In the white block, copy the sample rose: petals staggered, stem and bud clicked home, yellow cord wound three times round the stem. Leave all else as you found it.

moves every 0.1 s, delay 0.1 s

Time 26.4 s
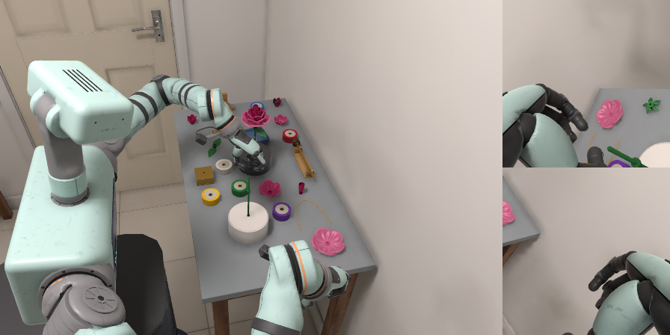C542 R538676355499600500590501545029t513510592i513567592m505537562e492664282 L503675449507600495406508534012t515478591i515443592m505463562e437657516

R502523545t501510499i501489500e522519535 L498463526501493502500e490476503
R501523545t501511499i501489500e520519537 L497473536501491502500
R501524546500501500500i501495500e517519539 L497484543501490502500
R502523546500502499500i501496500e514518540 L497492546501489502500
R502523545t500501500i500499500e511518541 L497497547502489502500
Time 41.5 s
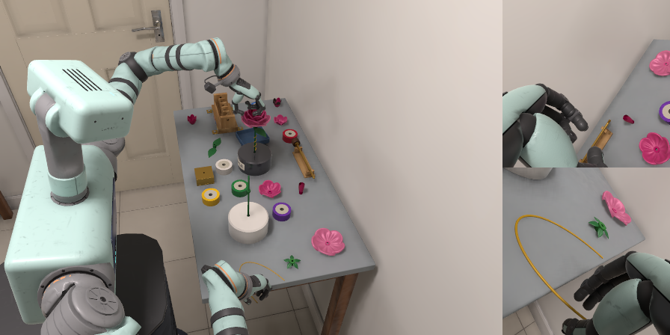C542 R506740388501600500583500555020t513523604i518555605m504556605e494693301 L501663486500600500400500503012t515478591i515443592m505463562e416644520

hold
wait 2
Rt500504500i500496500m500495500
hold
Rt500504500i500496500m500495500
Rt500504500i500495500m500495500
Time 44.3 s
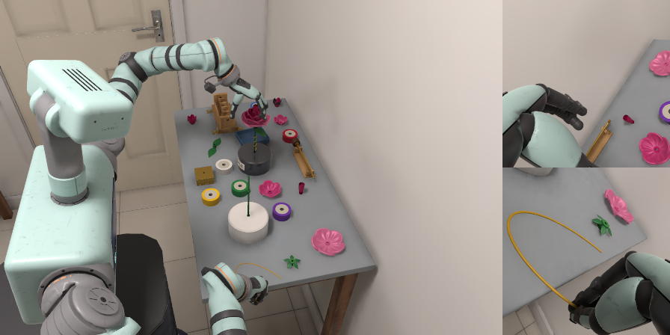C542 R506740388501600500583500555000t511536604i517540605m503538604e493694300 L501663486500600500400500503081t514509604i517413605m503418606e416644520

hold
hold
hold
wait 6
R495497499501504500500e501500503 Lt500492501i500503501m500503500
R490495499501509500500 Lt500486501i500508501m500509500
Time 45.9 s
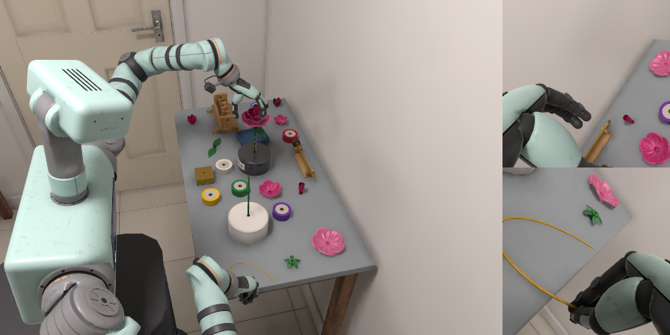C542 R497738387500600501595500530000t511536604i517540605m503538604e490703308 L501663486500600500400500503049t513489604i517428605m503427605e416644520

R485501489500516500500e485521507 Lt500496500i501512500m500512500
R489503486500513500500e486516501 Lt500498500i501511500m500510500
R492503486499510500500e487512496 Lt500498500i500506500m500505500
R494502489499506500500e490508496 Li500504500m500503500
R497501492500504499500 L499499498500501500500t500501500i500501500m500501500
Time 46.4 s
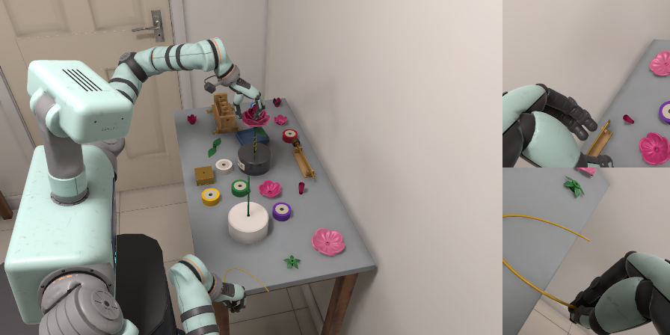C542 R491740382500600501600500507000t511536604i517540605m503539605e482711308 L501663486500600500400500503026t513480604i518442605m503442605e416644520

L497502492500505500500t500497499i500504499m500502499
L495504485500509500500t500499500i500501500m500501500
L492506479500513500500t500497500i500502500
L491508474500517500500t500494499i500503499m500502500
L491509472500518500500t500499500i500499500m500500501
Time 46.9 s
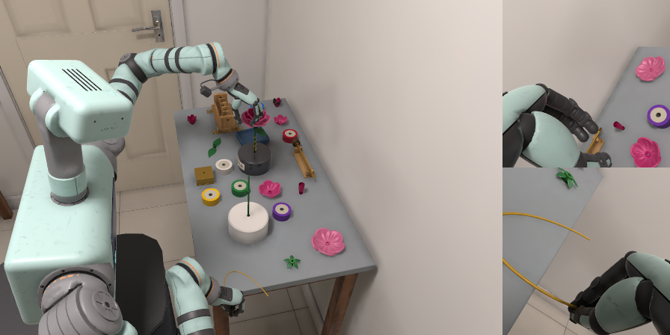C542 R491740380500600501600500504000t511536604i517540605m503539605e482712307 L499666479500600500402500519021t513478604i518445605m503443605e417646520

L491509472500518500500t500501500m500499500
L490509472499518500500m500499500
L490509473499518500500
L491509473500518500500
L491509472500518500500
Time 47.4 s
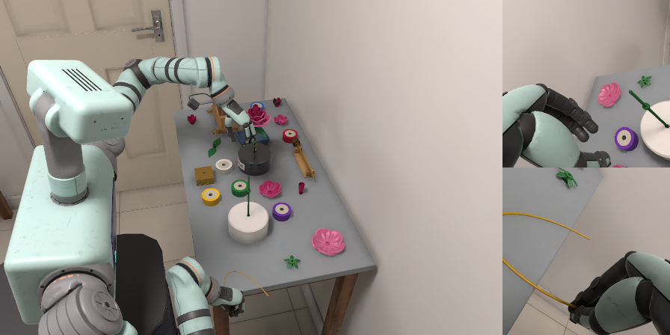C542 R491740380500600501600500504000t511536604i517540605m503539605e482712307 L494672465500600500414500552021t513478604i518444605m503443605e421652520

L491509472500518501500
L491509472500518501500e519519497
L491510473499518500500
L492509473499517500500
L493509473500517500500
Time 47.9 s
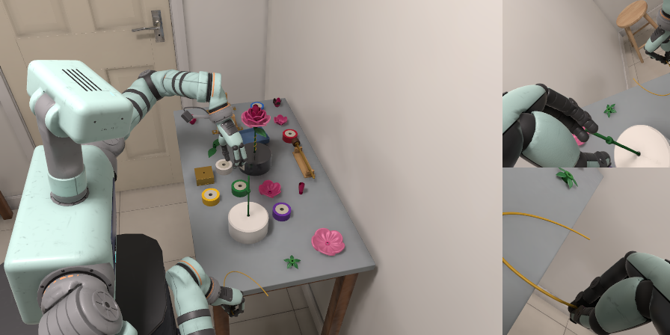C542 R491740380500600501600500504000t511536604i517540605m503539605e482712307 L490678450500600500437500578022t513478604i518444605m503443605e431660518

L495509473500518500500
L497509473500518500500
L498509475500517500500
L499505485499510500500
L499500495500503500500
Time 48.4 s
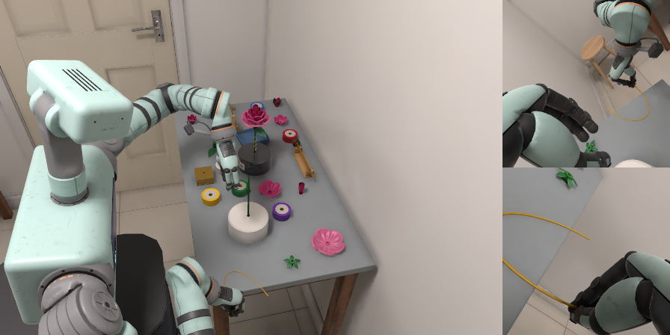C542 R491740380500600501600500504000t511536604i517540605m503539605e482712307 L488683436500600500465500594022t513478604i518444605m503443605e442667512

R498498500
hold
hold
hold
L500499500
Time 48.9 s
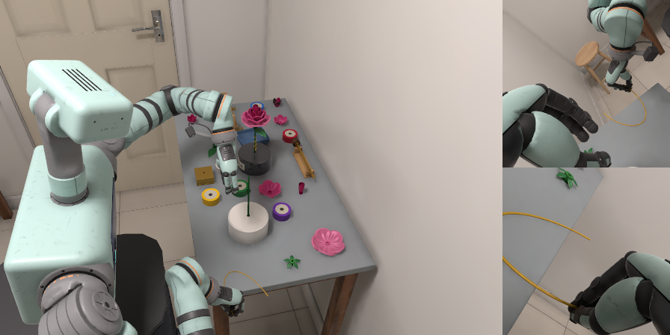C542 R491740380500600501600500504000t511536604i517540605m503539605e481712307 L488684436500600500465500594022t513478604i518444605m503443605e442667512

hold
L500499500
hold
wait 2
L500503489500508500500
L502508478500515500500
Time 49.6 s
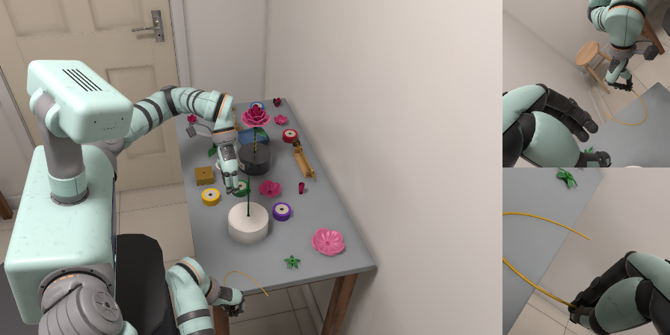C542 R491740380500600501600500504000t511536604i517540605m503539605e481712307 L488684436500600500467500594022t513478604i518444605m503443605e444668511

L504509474500518500500
L506509474500518500500
L507509475499518500500e526516476
L509509475499518500500
L511510476500517499500
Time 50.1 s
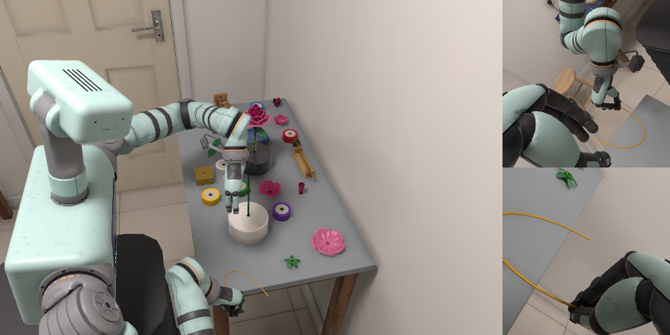C542 R491740380500600501600500504000t511536604i517540605m503539605e481712307 L492690422499600500501500600022t513478604i518444605m503443605e459675499

L512509476500517499500
L513509476500518499500
L514509477500518499500
L514509477500517500500
L514509477500517500500
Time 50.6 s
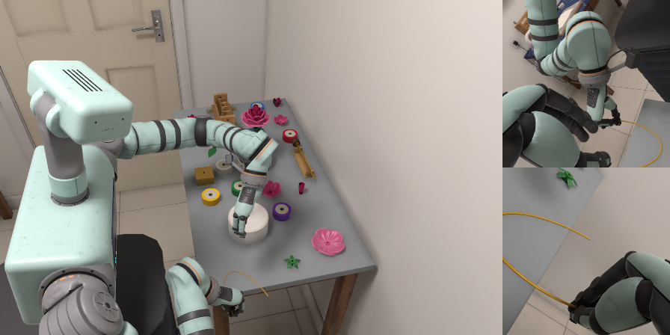C542 R491740380500600501600500504000t511536604i517540605m503539605e481712307 L500696409499600500534500594022t513478604i518444605m503443605e471677482

L515509477500518499500
L515510477500518499500
L514510478500517499500
L513510480499517499500
L512512481499517499500
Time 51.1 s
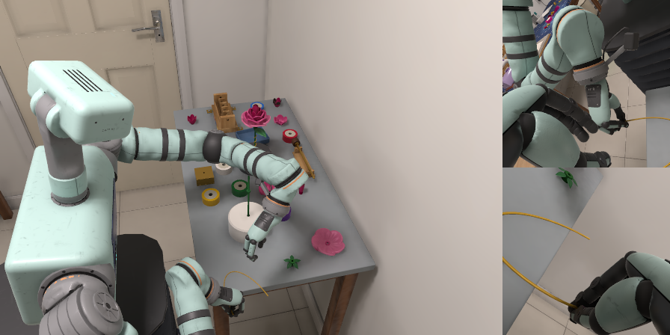C542 R491740380500600501600500504000t511536604i517540605m503539605e481712307 L508702397499600500564501577022t513478604i518444605m503443605e480676462

L512513482500517499500
L510514484500518499500
L509515485500518498500
L507518488500517498500
L505520492500517499500
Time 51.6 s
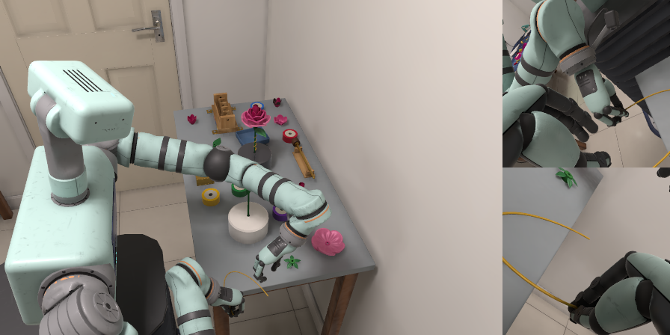C542 R491740380500600501600500504000t511536604i517540605m503539605e481712307 L514711387499600500586501551022t513478604i518444605m503443605e482673441

L502523496500518499500
L500525499500517499500
L499522501500514499500e495498475
L498516502501511499500e496495480
L499510502501507499500e496496483
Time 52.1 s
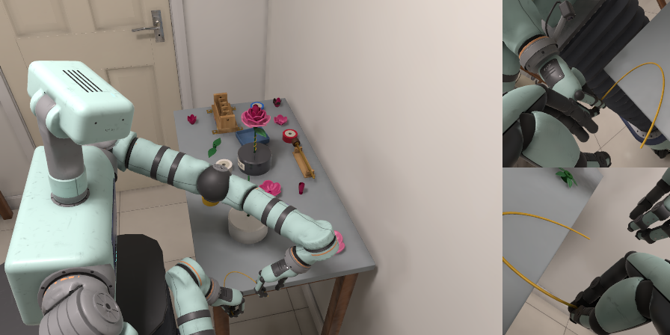C542 R491740380500600501600500504000t511536604i517540605m503539605e481712307 L516724385499600500597501522022t513478604i518444605m503443605e480673426

L498505501500504499500e497498488
L498501501e498499495
Le499499497
hold
hold
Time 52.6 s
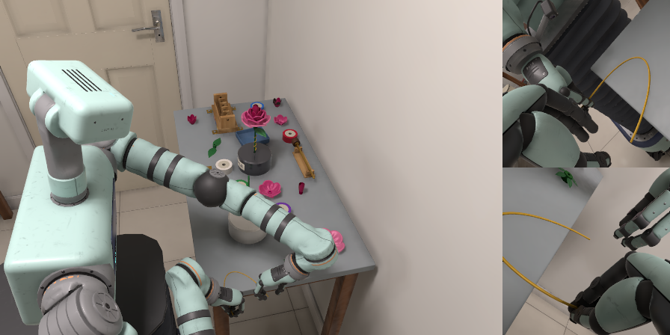C542 R491740380500600501600500504000t511536604i517540605m503539605e481712307 L516727385500600500599500517022t513478604i518444605m503443605e479672423

hold
hold
R498499501
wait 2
R499498501
Lt500499500i500501500m500501500
L496504507500496500500t500497500i500502500
L492511515500490500500t500500501i500501500
L490517519499488500500t500500501e503519546
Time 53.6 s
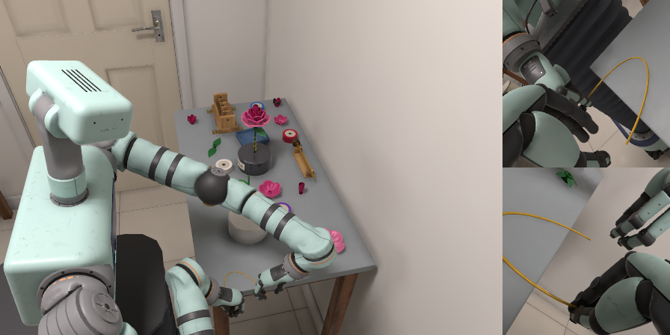C542 R491740380500600501600500504000t511536604i517540605m503539605e481712307 L515730388500600500597500524019t513476604i518445605m503444605e480676432

L490519518499488500500t500501500i500499500
L493519511500492500500
L497518504
L498512501
hold
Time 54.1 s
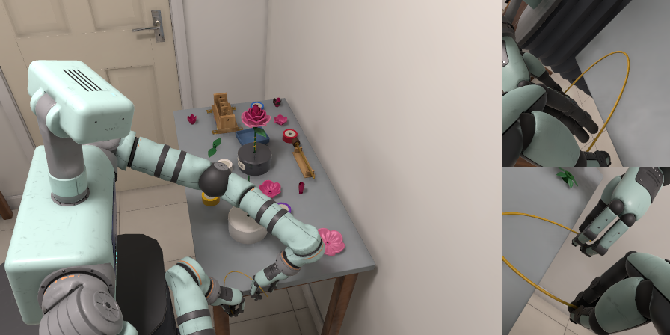C542 R491740380500600501600500504000t511536604i517540605m503539605e481712307 L512740393500600500594500535020t513477604i518444605m503444605e479683441

hold
hold
hold
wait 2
L498498501
hold
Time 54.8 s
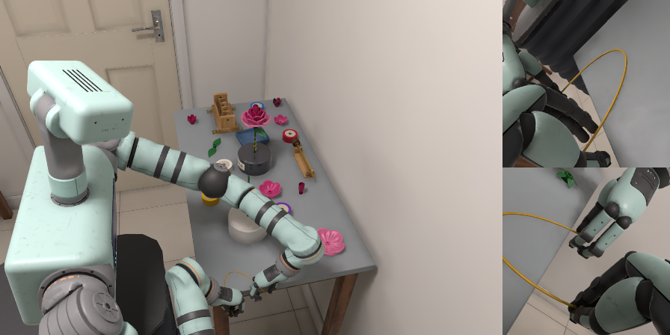C542 R491740380500600501600500504000t511536604i517540605m503539605e481712307 L512740393500600500594500535020t513477604i518444605m503444605e479683441

hold
Lt500499500i500501500m500502500
Lt500495500i500505500m500505500
hold
Lt500496500i500505500m500505500
Lt500496500i500505500m500505500
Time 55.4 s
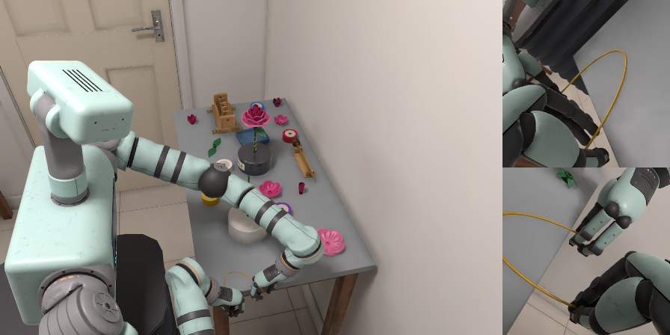C542 R491740380500600501600500504000t511536604i517540605m503539605e481712307 L512740393500600500594500535011t513473604i518449605m503449605e479683441

Lt500496500i500505500m500505500
Lt500496500i500505500m500505500
Lt500496500i500506500m500505500
Lt500496500i500505500m500505500
Lt500496500i500505499m500505500
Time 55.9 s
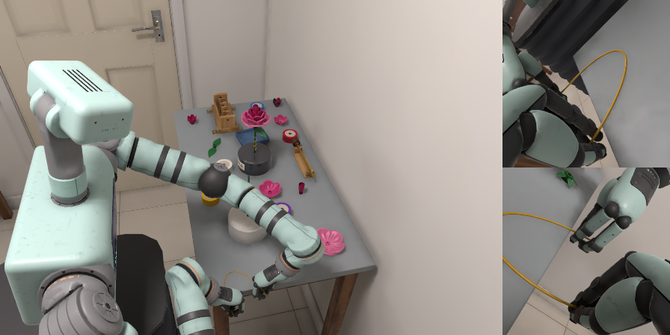C542 R491740380500600501600500504000t511536604i517540605m503539605e481712307 L512740393500600500594500535000t513468604i518456606m503457606e479683441

Lt500496500i500506498m500506500
Lt500495500
Lt500494500
Lt500493499
Lt500494498i499502499m500503498
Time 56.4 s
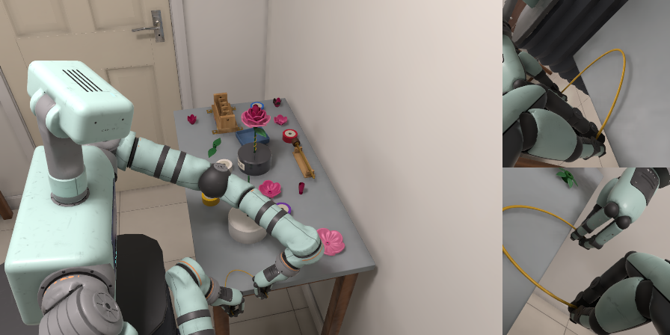C542 R491740380500600501600500504000t511536604i517540605m503539605e481712307 L512740393500600500594500535000t513466606i519459605m503461606e479683441

R499497501 L499497501t501488496i498506497m501504497
R503488502 L503488502t501485495i498509497m501505497
R509477503e506497507 L509476503500499500500
R515468504499498500500e513491509 L514468507500495500500
R519462505499496500500e528474507 L517464511501490501500
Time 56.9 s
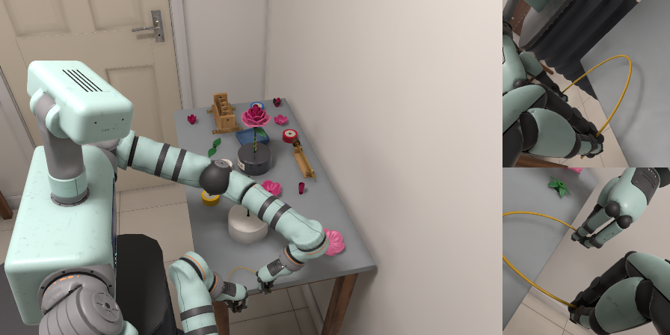C542 R495732381500600500600500506000t511536604i517540605m503539605e484711310 L516731394500600500592500538000t512463605i518458605m504462605e481678441

R518466504499495500500e533464502 L515468513502486502500
R515474503499495500500e525466498 L512476513502483502500
R512480502499494500500e517473496 L509481514502482502500
R511482502499493499500e512477495 L507484514502482502500
R510484502499494499500e508485496 L506487513502482503500
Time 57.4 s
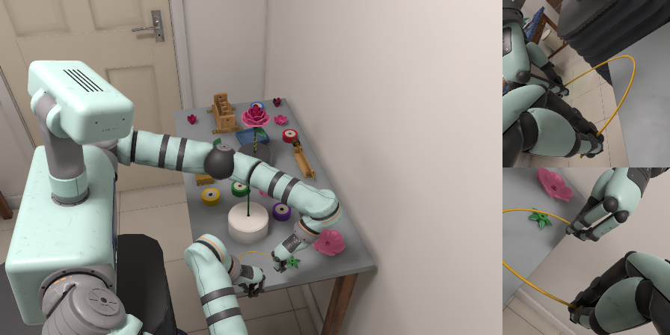C542 R504719382501600498599500517000t511536604i517540605m503539605e497694309 L524719401495600504576501565000t512462605i518458605m504462605e483670448

R510485502499494500500e503492497 L506487513503482503500e499499511
R509487502499494500500 L505488513503483503500e498505511
R509486502499494499500 L504488513502483503500e498504513
R509486503499494499500 L503488513502482504500e498500514
R508486503499493499500 L502488514501482504500
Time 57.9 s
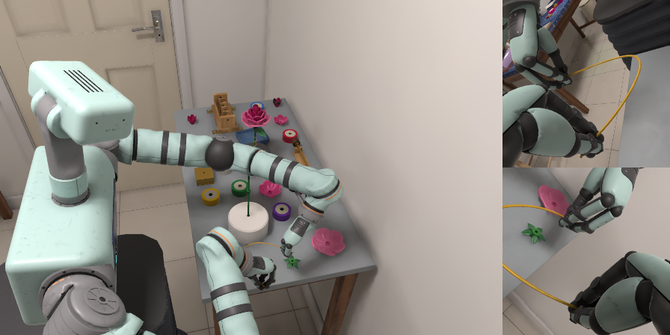C542 R510712383502600497596500528000t511536604i517540605m503539605e499690308 L527713408487599506550502587000t512462605i518458605m504462605e482671457

R508487503499493499500 L501488514501483504500
R508487503499494499500 L500488513501483505500
R507486503499494499500 L500488513501483506500
R507486503498494499500 L499488513501482506500
R507487504498494499500 L498488513500482506500
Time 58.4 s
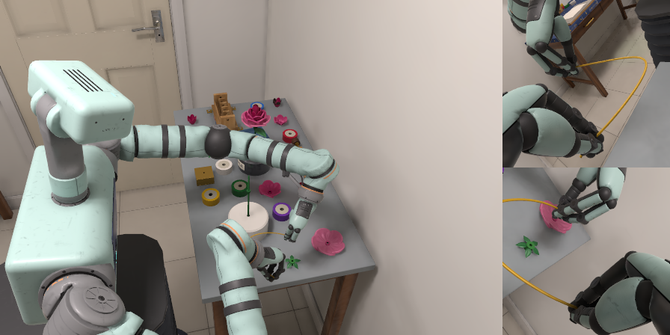C542 R515705385503600494592499540000t511536604i517540605m503539605e500687308 L528707416476597502518503598000t512462605i518458605m504462605e479670468

R507487504498494499500 L497489514500483506500
R506486504499494499500 L497489514500484507500
R506487504499494499500 L496488513499483507500
R506487505498494499500 L495488512499483507500
R505487505498494499500 L494489513499484507500
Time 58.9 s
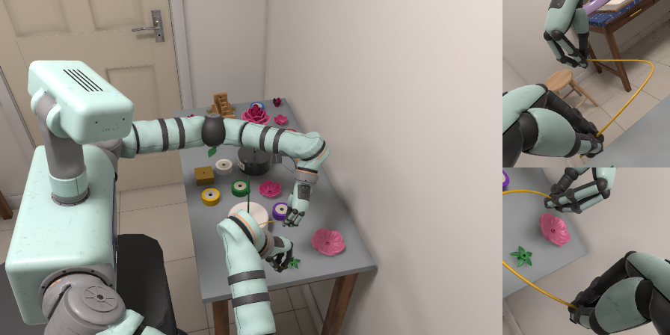C542 R520699387506599491586500550000t511536604i517540605m503539605e502683310 L526701422465593492485503599000t512462605i518458605m504462605e475669480

R505487505498494498500 L493489513498483507500
R505487505498495498500e503499508 L493489512497483507500
R504486506499495499500 L492489512496484507500
R504487506499494499500 L491489512496484507500
R504487506498494498500 L490489512496484507500
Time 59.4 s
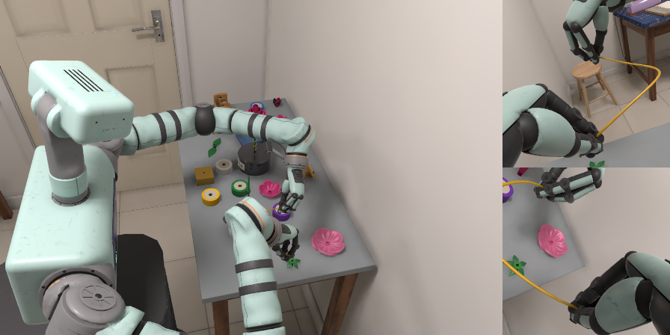C542 R523692390509599489580500560000t511536604i517540605m503539605e504681314 L523695429458587475454504589000t512462605i518458605m504462605e467668493

R504487506498494498500 L489489511495484507500
R503487506498494498500 L489489511494484507500
R502487506499494498500 L489490511494484507500
R501491504 L492493507496489504500
R500496502500499499500 L496496502
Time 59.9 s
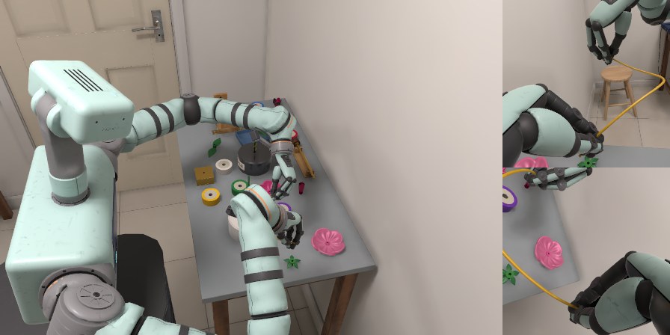C542 R525686393513598487574499567000t511536604i517540605m503539605e506678317 L517691434459579455431505572000t512462605i518458605m504462605e456668503

L499498499500500501500
R499499498500500500500
hold
hold
hold
hold
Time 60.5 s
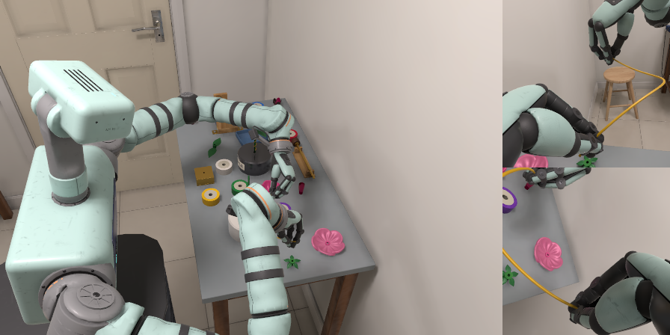C542 R525686393513598487574499567000t511536604i517540605m503539605e506677318 L517690434458579455431504572000t512462605i518458605m504462605e456668503

hold
L499499498
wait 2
R499498499
R500498498 L500498499
R502499498 L502498498 B498502500
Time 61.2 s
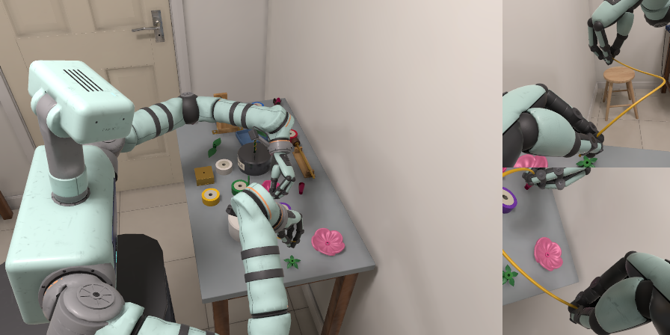C542 R525686393513598487574499567000t511536604i517540605m503539605e506678317 L518690434458579455431504572000t512462605i518458605m504462605e456668503

R505499497 L504499497 B495504500
R506498497 L505498498 B493505500
R506497497 L507497497 B491505499
R509498496 L509498496 B490506499
R512499494e497508501 L511499494e511497490 B489508500
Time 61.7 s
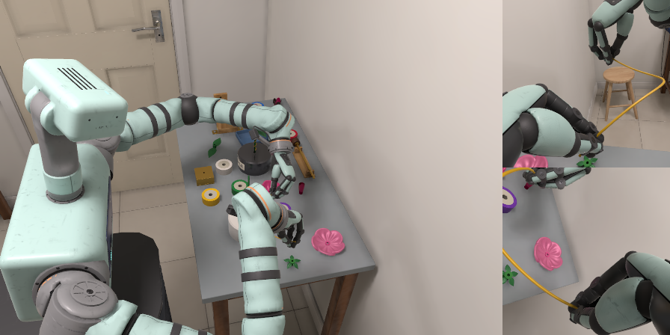C542 R525686393513598487574499567000t511536604i517540605m503539605e501679318 L517690434458579455431504572000t512462605i518458605m504462605e455668502

R513499494 L513499495 B488508500
R512498496 L513498496500499499500 B488508499
R512498495 L511499495 B488508499
R512499495 L511499494 B488508499
R511499495 L511498495 B489508500
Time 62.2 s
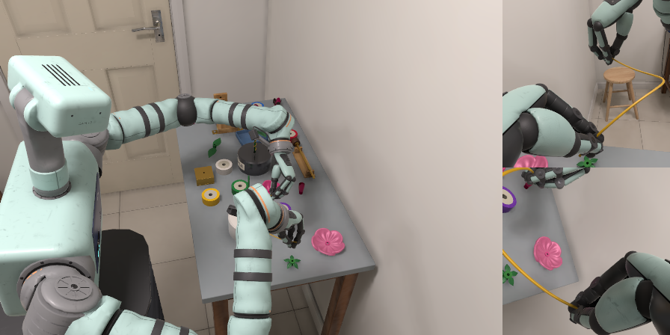C542 R526686393513598487574499567000t511536604i517540605m503539605e492681320 L518691434458579455431504572000t512462605i518458605m504462605e454667499

R510498495 L510498495 B490507500
R508498496500499500500 L508499496 B491506499
R506499497 L506499497 B493505499
R504499498 L504498497 B495503500
R502498498 L503498498 B497502500
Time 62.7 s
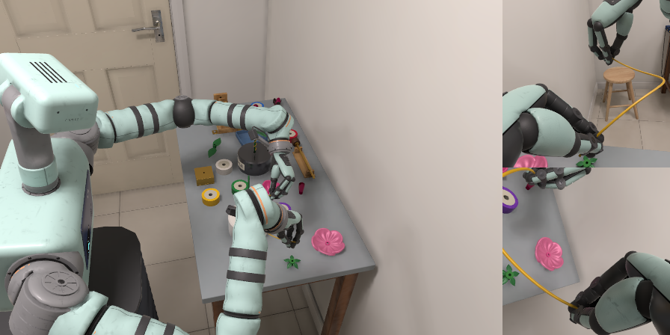C542 R525686393513598487574499568000t511536604i517540605m503539605e487681321 L517690434458579455431504572000t512462605i518458605m504462605e453666496

R501498498
hold
hold
hold
R499493504499498499500 L493494503497493502500
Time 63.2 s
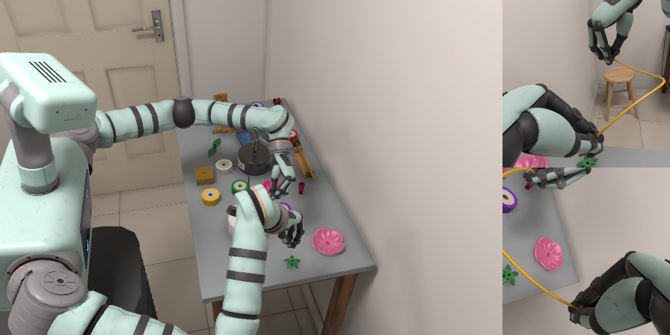C542 R525686393513598487574499568000t511536604i517540605m503539605e487681322 L518690434458579455431504572000t512462605i518458605m504462605e452666496

R501489508498495498500 L488490507495486505500
R501487509498494498500 L486490510493484506500
R501487509498494498500 L486490510492484505500
R501488508498494498500 L486489509492484504500
R502487507498494498500 L485489508491484504500
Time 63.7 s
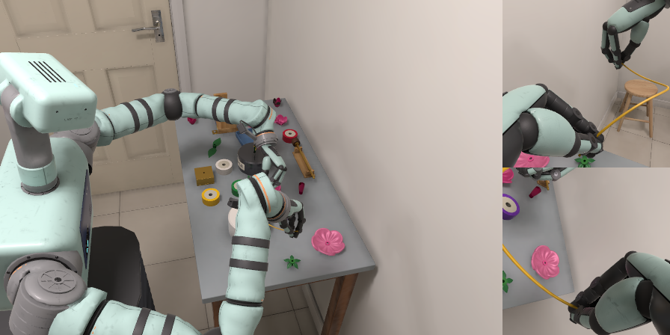C542 R527681398517597485566500575000t511536604i517540605m503539605e489677326 L511685438468569435412505548000t512462605i518458605m504462605e440667510

R501487508499494497500 L484490506491485504500
R501487508499495497500 L484490506491485503500
R500488508499495498500 L484490506490485502500
R500488509499494498500 L484490505490485502500
R500488508498494497500 L484490504490485502500
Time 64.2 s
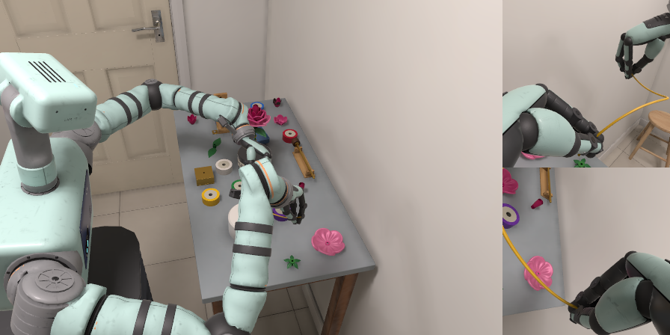C542 R528675403523596484557500582000t511536604i517540605m503539605e491673331 L504680441487554417402506519000t512462605i518458606m504463605e424665520

R500488508498495497500 L484490503490485502500
R500488508499495497500 L484491503490485501500e476479510
R500488508499494497500 L485491502490485500500
R500490506499495498500 L487492501492488500500
R499492504500497499500e500499504 L487492496493494500500e495462498
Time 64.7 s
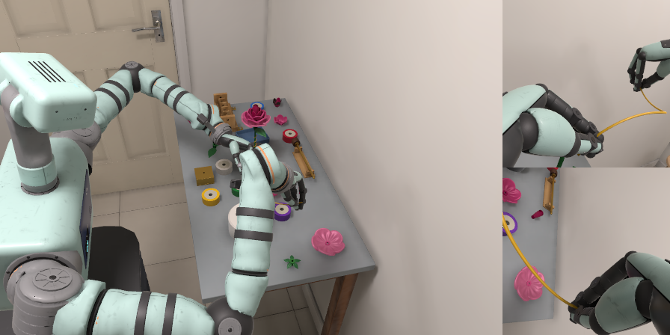C542 R529669408529594484549500587000t511536604i517540605m503539605e492669336 L497675443510538408401505491000t512462605i518458606m504463605e411651525

R499494503500498499500e500500507 L490493497494494500500e499458494
R500494503499497498500 L493494501495492500500e498466494
R500491505499496498500 L490494502494489500500e494475496
R499489507499495498500 L485492501492486500500e491483498
R499490507499496498500 L486493501492487500500
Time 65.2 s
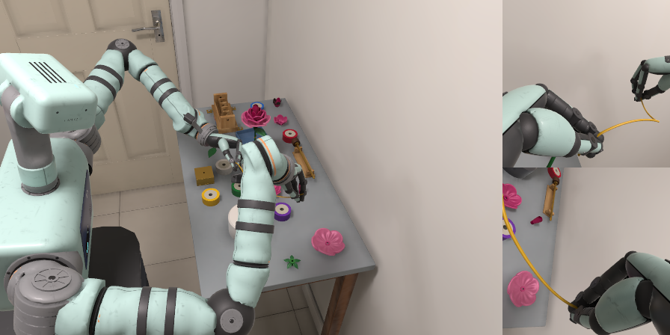C542 R530665411533593485543500590000t511536604i517540605m503539605e492667340 L492671444527526407404503472000t512462605i518458606m504463605e407634523

R499492505499497498500 L489495501494490500500
R499495503500498498500 L493496500496494500500
R500496501500498499500 L496496499498497500500
L497497498499498500500
R499498499 L498498498
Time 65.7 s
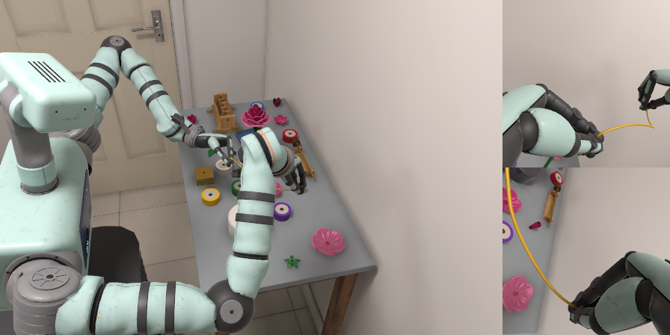C542 R530663413535592485539500592000t511536604i517540605m503539605e492666342 L489670445538519410408500461000t512462605i518458606m504463605e405633523

R498498499
hold
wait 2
L499498498
R499499497
L499498498
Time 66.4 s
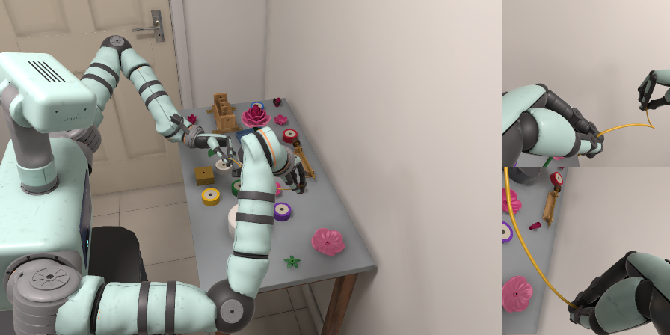C542 R530663413535592485539500592000t511536604i517540605m503539605e492666341 L488670444538519410408500461000t512462605i518458606m504463605e405633523

hold
R499498499
hold
R498504499 L500505500
R496515500 L502517502
R493527501 L504531504
